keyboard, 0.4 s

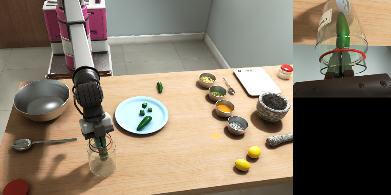R -125 716 570, 16 93 -33, 90 0 44, 4. Camera 840, 2 66 75, 100 -4 0

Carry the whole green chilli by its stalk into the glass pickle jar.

> f1 z10
